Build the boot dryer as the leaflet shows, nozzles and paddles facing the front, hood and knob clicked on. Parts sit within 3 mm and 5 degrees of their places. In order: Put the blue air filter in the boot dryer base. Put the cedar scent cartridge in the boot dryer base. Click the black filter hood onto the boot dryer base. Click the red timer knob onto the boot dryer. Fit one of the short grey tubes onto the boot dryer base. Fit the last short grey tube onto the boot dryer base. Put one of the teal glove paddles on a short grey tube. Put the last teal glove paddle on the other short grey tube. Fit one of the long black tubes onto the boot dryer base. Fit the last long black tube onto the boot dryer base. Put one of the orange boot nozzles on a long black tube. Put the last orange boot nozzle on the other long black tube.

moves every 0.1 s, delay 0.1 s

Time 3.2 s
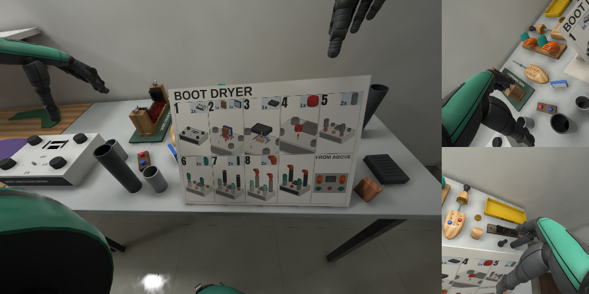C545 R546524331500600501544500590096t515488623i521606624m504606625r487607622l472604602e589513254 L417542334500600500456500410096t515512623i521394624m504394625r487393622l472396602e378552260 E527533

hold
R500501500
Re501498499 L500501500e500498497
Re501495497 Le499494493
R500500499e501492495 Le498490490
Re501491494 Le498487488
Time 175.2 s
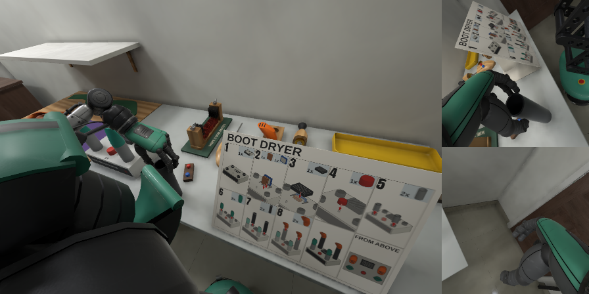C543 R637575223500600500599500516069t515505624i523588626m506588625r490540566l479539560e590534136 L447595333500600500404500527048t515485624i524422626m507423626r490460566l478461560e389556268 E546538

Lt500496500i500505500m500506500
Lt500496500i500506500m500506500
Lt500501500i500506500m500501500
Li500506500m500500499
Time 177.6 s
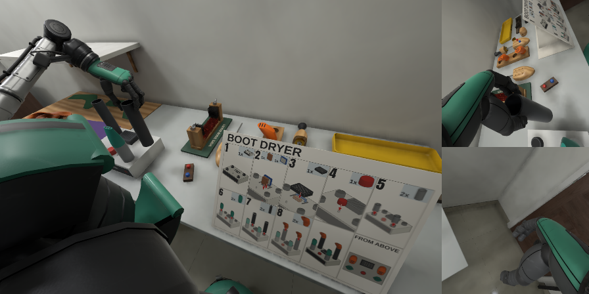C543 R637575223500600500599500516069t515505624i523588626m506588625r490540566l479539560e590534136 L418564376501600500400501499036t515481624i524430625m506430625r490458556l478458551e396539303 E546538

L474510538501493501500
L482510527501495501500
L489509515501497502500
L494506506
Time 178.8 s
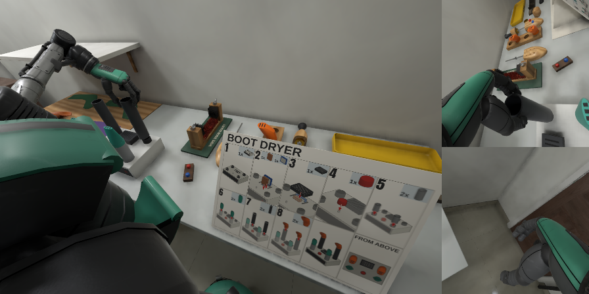C543 R637575223500600500599500516069t515505624i523588626m506588625r490540566l479539560e590534136 L409570391500600502400500490036t515481624i524430625m506430625r490458556l478458551e403536312 E546538

L500508500
L500512500
L500514500
L499513499
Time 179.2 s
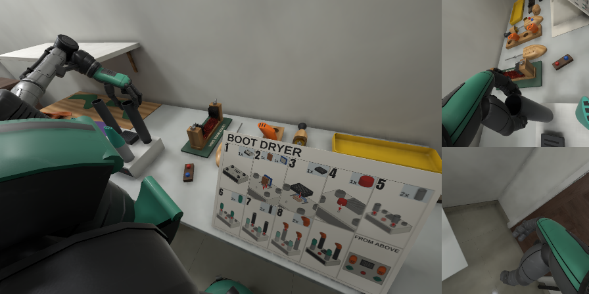C543 R637575223500600500599500516069t515505624i523588626m506588625r490540566l479539560e590534136 L409574391500600503400500490036t515481624i524430625m506430625r490458556l478458551e402537311 E546538

L500510500
L500505500
hold
L500501500
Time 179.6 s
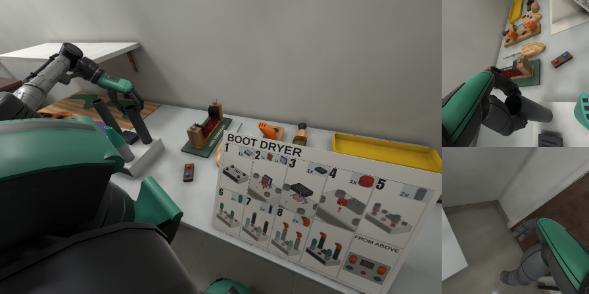C543 R637575223500600500599500516069t515505624i523588626m506588625r490540566l479539560e590534136 L409577391500600503400500490036t515481624i524430625m506430625r490458556l478458551e402537311 E546538

hold
Lt502476494i498511497m499513495r500499500
L499500500t501492499i499504499m500504499
Lt500501500i500499500m500499500r500501500
L500499500t500501500i500499500r500501500
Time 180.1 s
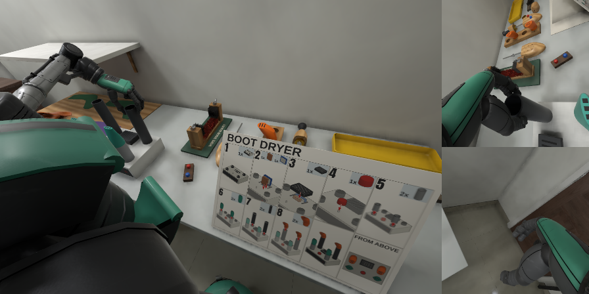C543 R637575223500600500599500516069t515505624i523588626m506588625r490540566l479539560e590534136 L409577391500600503400500490037t515482624i524430625m506429625r490458556l478458551e402537311 E546538

Lt500501500i500498500m500498500
L500500500t500502500i500498500m500498500
L500499500t500504500i500494500m500494500r500500501l500501501
L500493500t500507500i500491500m500491500r500501502l500502504
L500484500t500504500m500493500r500501506l500501503
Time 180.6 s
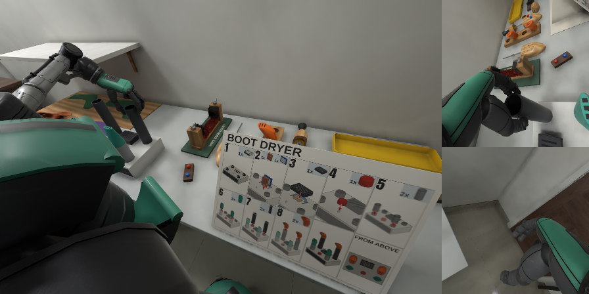C543 R637575223500600500599500516069t515505624i523588626m506588625r490540566l479539560e590534136 L409577391500600503400500490046t515486625i524424625m506424626r490459557l478459552e402537311 E546538

L501469500t500501500l501502503
L505459499500502500500t500500499i500498500m500498500l501501504
L521466494500508500500t500505500i500494500m500494500r500500502l501501504
L539481489500515500500r500500502l500499503
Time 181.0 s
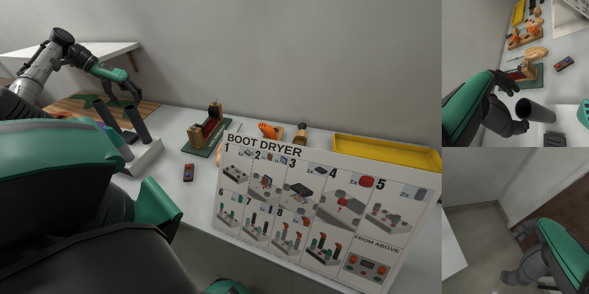C543 R638575223500600500599500516069t515505624i523588626m506588625r490540566l479539560e590534136 L411564391500600503400500492055t515489624i524418625m506418626r490460563l479461557e403535313 E546538

L549497487500519500500r500500502l500500502
L551508487499520500500r500500502
L551515486499520500500r500500502
L552518486499520500500
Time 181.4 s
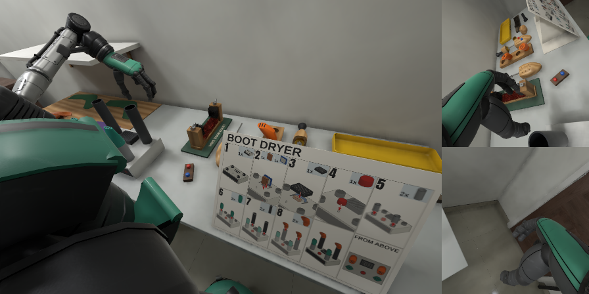C543 R637575223500600500599500516069t515505624i523588626m506588625r490540566l479539560e590534136 L430564385500600503402499518065t515494625i524413625m506413626r490460565l478461559e403535313 E546538

L552519486500520500500
L552519486500520499500
L551518486499520499500
L551518486499520500500
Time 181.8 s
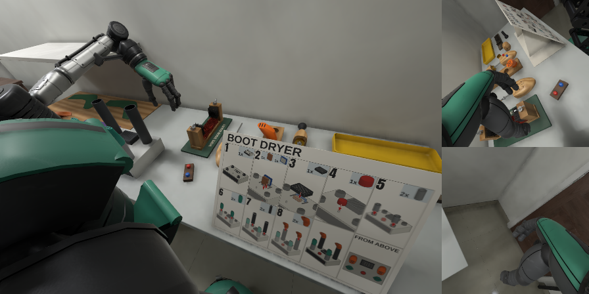C543 R637575223500600500599500516069t515505624i523588626m506588625r490540566l479539560e590534136 L454572379500600502413499549066t515494624i524413625m506413626r490460566l478461560e406535316 E546538

L552518487500519500500
L551518486500519500500
L551518486499520499500
L551518486499520499500
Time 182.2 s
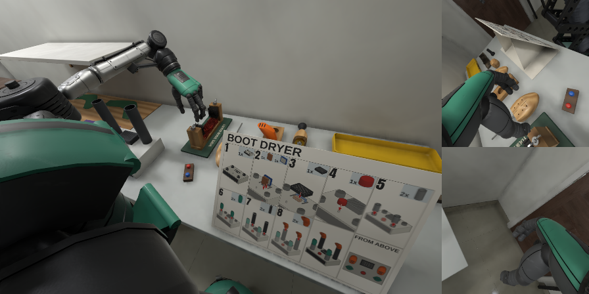C543 R637575223500600500599500516069t515505624i523588626m506588625r490540566l479539560e590534136 L473579373500600502427499568066t515494625i524413625m506413626r490460566l478461560e415535324 E546538

L551517487500519500500
L551517487500519500500e534499521
L551518486500519500500e539498521
L551517487500520500500e541499518
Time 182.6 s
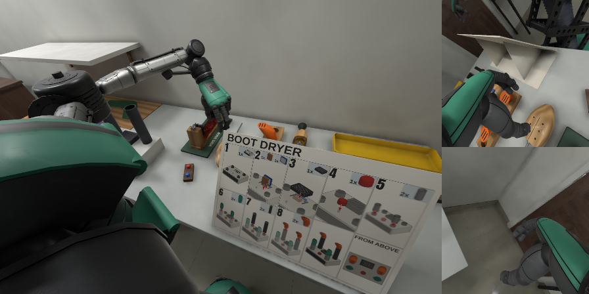C543 R638575223500600500599500516069t515505624i523588626m506588625r490540566l479539560e590534136 L494587368500600501449499586066t515494625i524413625m506413626r490460566l478461560e429535333 E546538

L550519486500520500500
L550519487500519500500
L548520487500518500500
L543520489500516500500
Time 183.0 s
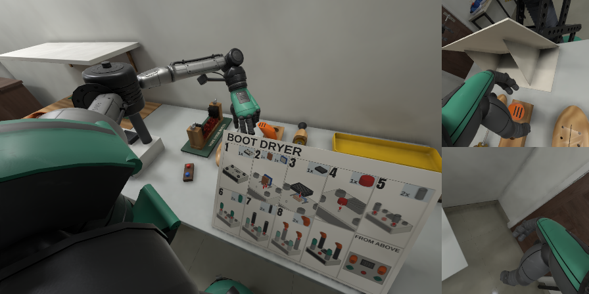C543 R637574223500600500599500516069t515505624i523588626m506588625r490540566l479539560e590534136 L515594362500600500475500597066t515494625i524413625m506413626r490460566l478461560e449537339 E546538

L530518492500512499500
L516514495500507499500
L505507498
L501502500
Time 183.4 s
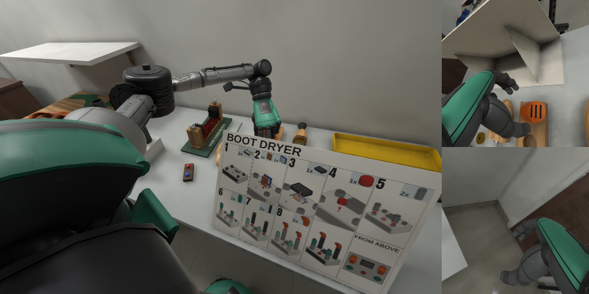C543 R637574223500600500599500516069t515505624i523588626m506588625r490540566l479539560e590534136 L526601359500600500490500600066t515494625i524413625m506413626r490460566l478461560e459540339 E546538

hold
hold
L500505501500501500500
L501511502500503501500t500497500i500503500m500503500
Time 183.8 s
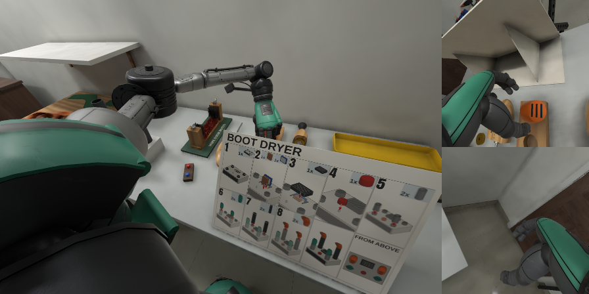C543 R637574223500600500599500516069t515505624i523588626m506588625r490540566l479539560e590534136 L526602359501600500490500600066t515494625i524413625m506413626r490460566l478461560e459540339 E546538

L501521502t500495500i500505500m500505500e510504499
L501527501501502500500m500505500
L500525500t500496500i500505500m500505500
L499518500t500496500i500505500m500505500
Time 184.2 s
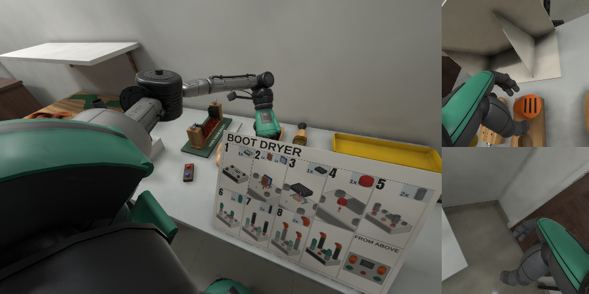C543 R637575223500600500599500516069t515505624i523588626m506588625r490540566l479539560e590534136 L526612359500600501494499600056t515489625i524418625m506418626r490460566l478461560e463543339 E546538

L500508500t500496500i500505500m500505500
Lt500496500i500505500m500506500
L500499500500500500500t500496500i500505500m500506500
Lt500501500i500505500m500502500
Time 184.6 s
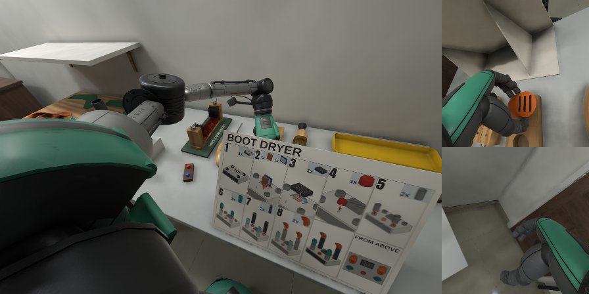C543 R637575223500600500599500516069t515505624i523588626m506588625r490540566l479539560e590534136 L526614360500600501494499600046t515486625i524425625m506424626r490460566l478461560e463544339 E546538

Li500505500m500500499
Lt500495500i499502500m500504499
Lt501482498i499506499m500509498r500500498l501499498
Lt502471494i498511497m500513496r500500497
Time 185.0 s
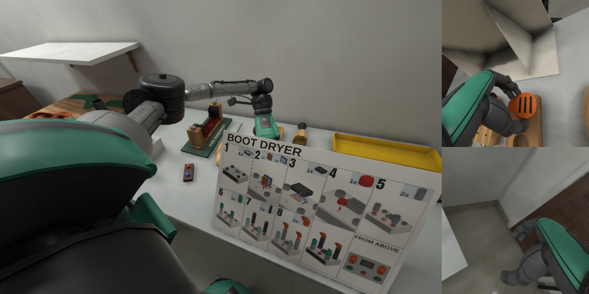C543 R637574223500600500599500516069t515505624i523588626m506588625r490540566l479539560e590534136 L526614360500600501494499600044t515485625i524427626m506425625r490460566l479461559e463544339 E546538

L500499500t502470492i499513496m500515495l501500497
L500493500t502470492i498516496m499517495r500500497l500500497
L500484500r500500497
L499469500r500500497l500500498
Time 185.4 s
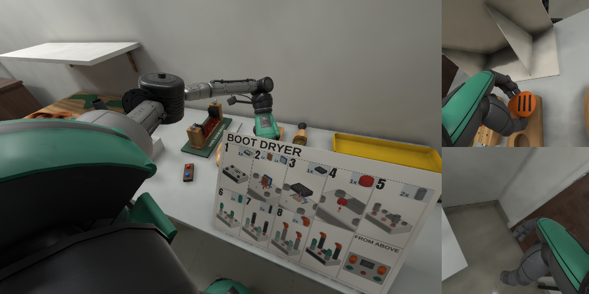C543 R637575223500600500599500516069t515505624i523588626m506588625r490540566l479539560e590534136 L526610359500600501494499600042t515483624i524427625m505426625r490460561l479460555e463543339 E546538

L497457500500499500500r500500497l501499498
L490450502500496500500e483480501
L481450504500493500500r500499497l500499498e475480500
L470454506499489500500e465483497
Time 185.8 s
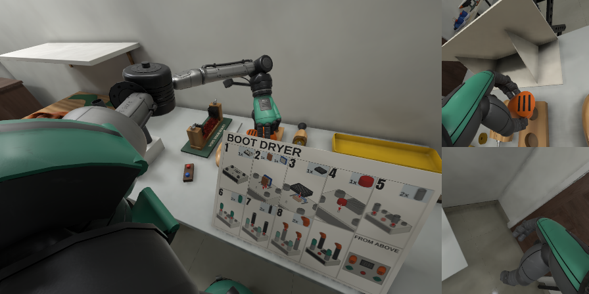C543 R637575223500600500599500516069t515505624i523588626m506588625r490540566l479539560e590534136 L521590361500600501487499599042t515483624i523427625m505426626r490459558l479459553e455536339 E546538

L461461508499486500500
L455468510499483500500r500499499l500499498
L451475510500481501500
L450478511500481501500
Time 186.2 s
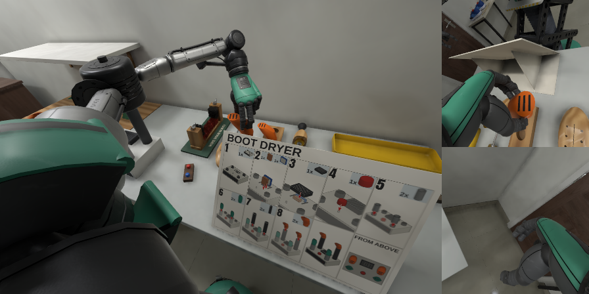C543 R638575223500600500599500516069t515505624i523588626m506588625r490540566l479539560e590534136 L505578364500600501466499594042t515483624i523427625m505426626r490459557l478459551e437533336 E546538

L449480511500481500500r499499499
L448481511499481500500
L448481511499480500500
L449481511500480500500
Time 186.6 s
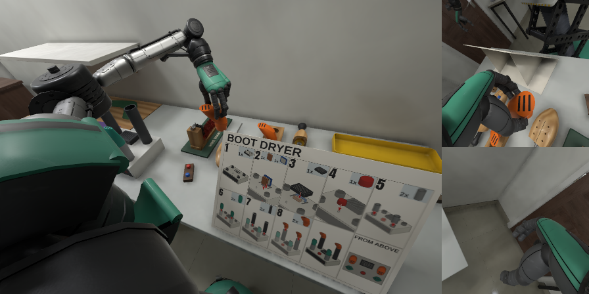C543 R638575223500600500599500516069t515505624i523588626m506588625r490540566l479539560e590534136 L483570369500600500441500581042t515483624i523427625m505426626r490458556l478458551e420533328 E546538

L449482511500481501500
L448481511500481501500
L448481512500481500500
L449481511500481500500
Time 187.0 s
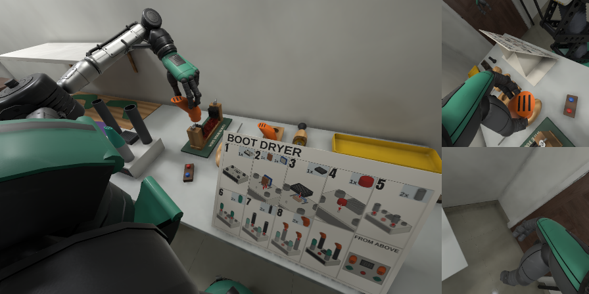C543 R638575223500600500599500516069t515505624i523588626m506588625r490540566l479539560e590534136 L459562375500600500419500559042t515483624i523427625m505426626r490458556l478458551e410534320 E546538

L449481511500481500500e487504488
L449481511500481501500e490504491
L449482511499481501500e494503494
L452482511500482501500e497501497
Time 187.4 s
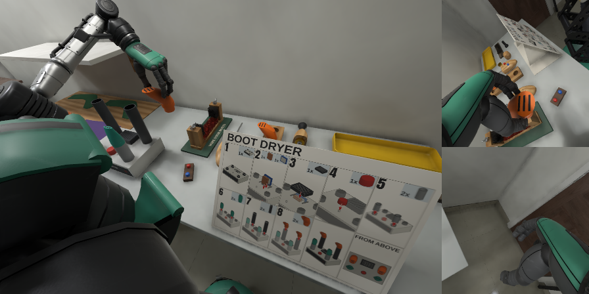C543 R637574223500600500599500516069t515505624i523588626m506588625r490540566l479539560e590534136 L441555379500600500407500537042t515483624i523427625m505426626r490458556l478458551e406536316 E546538

L455484510500483501500e500498498
Re500501500 L457485510500483501500e499491498
Re500502500 L456486510500483501500e499484498
L455491510501483501500t501471493i499515497r500499499e500486500
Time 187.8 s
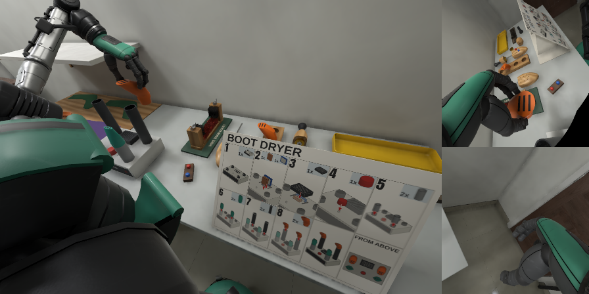C543 R637575223500600500599500516069t515505624i523588626m506588625r490540566l479539560e590534136 L419548384500600499400500510042t515483624i523427625m505426626r490458556l478458551e405532315 E546538

L456499510501484501500e502491502
L464507509500487501500e503494502
L479513506500492501500e499498500
L492513503
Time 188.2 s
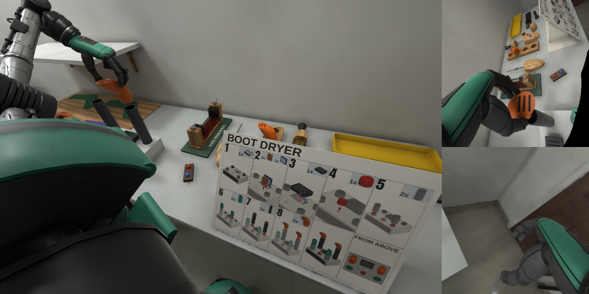C543 R638575223500600500599500516069t515505624i523588626m506588625r490540566l479539560e590535136 L407551386500600499400500494042t515483624i524427625m505426626r490457556l478458551e406530315 E546538

hold
hold
hold
L500500500
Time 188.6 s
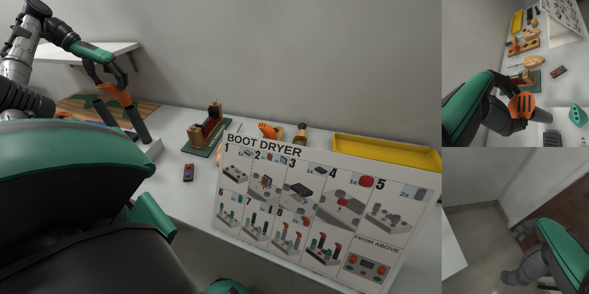C543 R637575223500600500599500516069t515505624i523588626m506588625r490540566l479539560e590535136 L407552387499600500400499494042t515483624i524427625m505426626r490457556l478458551e405530315 E546538

L500501501
L501503501501500499500
L501505500502501498500
L501505499502501498500
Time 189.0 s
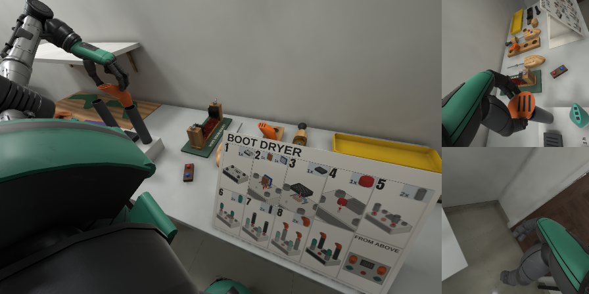C543 R637575223500600500599500516069t515505624i523588626m506588625r490540566l479539560e590535136 L407554387501600501400501495042t515483624i524427625m505426626r490457556l478458551e404530314 E546538

L501506500
L501508500
L500510500
L499511500
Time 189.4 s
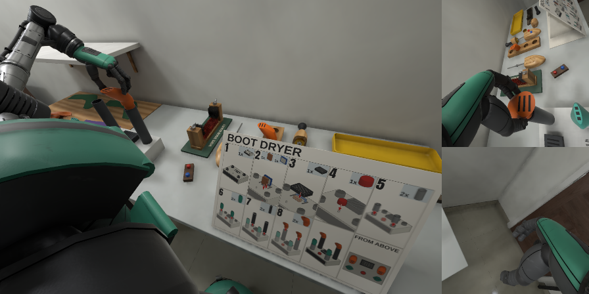C543 R637575223500600500599500516069t515505624i523588626m506588625r490540566l479539560e590535136 L407557387501600502400502495042t515483624i524427625m505426626r490457556l478458551e403531312 E546538

L500512500
L500511500
L500508500
hold
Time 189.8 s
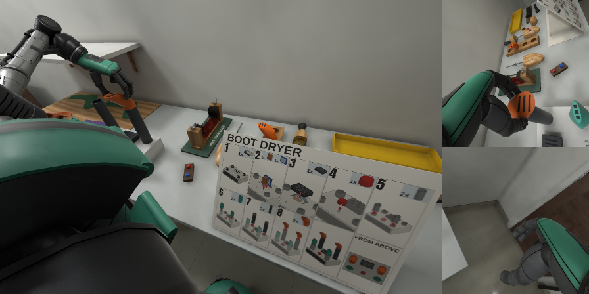C543 R637575223500600500599500516069t515505624i523588626m506588625r490540566l479539560e590535136 L407561387502600502400502495041t515483624i524427625m505426626r490457556l478458551e402531311 E546538

hold
L499504501500500500500
hold
hold
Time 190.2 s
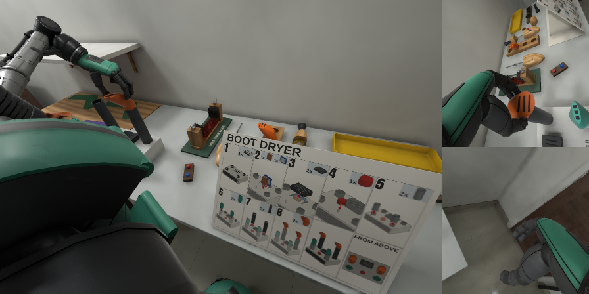C543 R637575223500600500599500516069t515505624i523588626m506588625r490540566l479539560e590535137 L407561387502600502400502495041t514483624i524427625m505426626r490457556l478458551e401531311 E546538

L500502501t501483497i499508498m500510497
L500500501t500498500i500501500m500501500
Lt500501500i500499500m500499500
L499500501t500501500i500498500m500498500
Lt500501500i500498500m500498500
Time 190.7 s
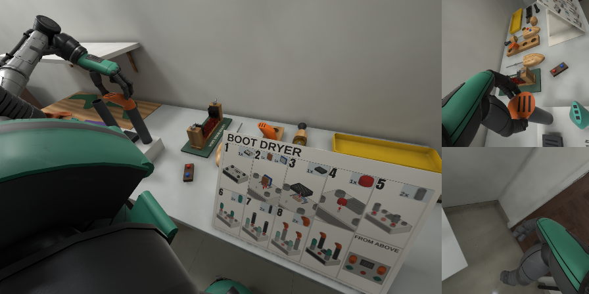C543 R637575223500600500599500516069t515505624i523588626m506588625r490540566l479539560e590535136 L407561387502600502400502495046t514486624i524426626m505424626r490457556l478458551e402531311 E546538

L500499500t500502500i500497500m500498500
L500493500t500506500i500492500m500493500r500501502l500501501
L500485500t501506500i500491500m500492500r500502506l500502505
L500477500t501504500m501494500r500501505l500502504
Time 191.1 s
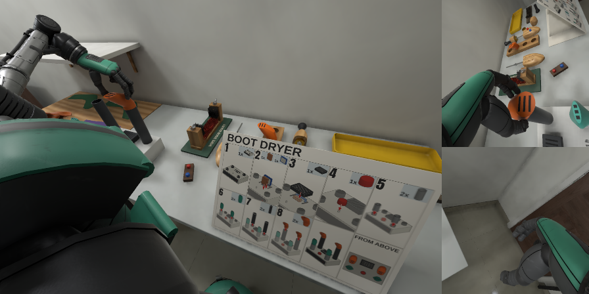C543 R637575223500600500599500516069t515505624i523588626m506588625r490540566l479539560e590535136 L407559387502600502400502495054t514489625i524420626m506420626r490458557l478459551e403531312 E546538

L500472500t500501500r500501503l500500505
L501469500m501499500r500502504l501501504
L510465500500499500500t500502500i500497500m500497500l501501504e509489508
L522461501500496501500e504486502
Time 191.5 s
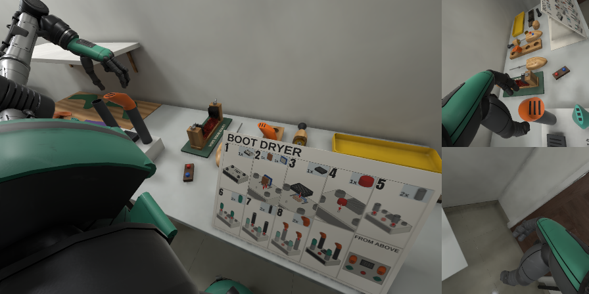C543 R638575223500600500599500516069t515505624i523588626m506588625r490540566l479539560e590535136 L408547387502600502400502495061t515492625i524415626m507415626r490460563l478461557e407529316 E546538

L532471501500494501500r500500502e495487493
L537489501500493500500e488491485
L540504502500492499500r500499501e485495481
L545513502500491499500r500499501e486497482
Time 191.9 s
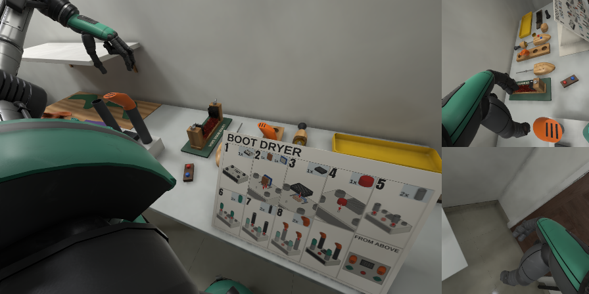C543 R637575223500600500599500516069t515505624i523588626m506588625r490540566l479539560e590534136 L420539387500600502401501486065t515493625i524413626m506413626r490461565l479461559e403525312 E546538

L549520502500491499500
L551525501499490499500
L552526502500490499500
L552527502500490499500
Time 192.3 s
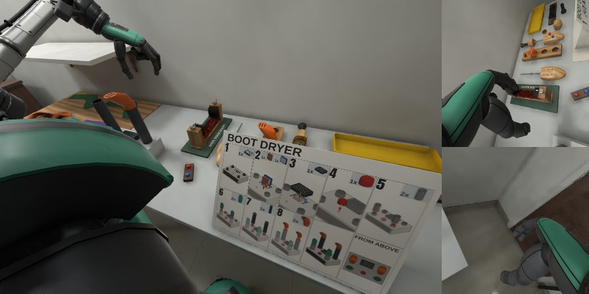C543 R637575223500600500599500516069t515505624i523588626m506588625r490540566l479539560e590535136 L440547388500600501404500473066t515493625i524413626m506413626r490460566l479461559e400524307 E546538

L551527502500490499500
L551527502500490499500
L551527502500490499500
L552527501500490499500
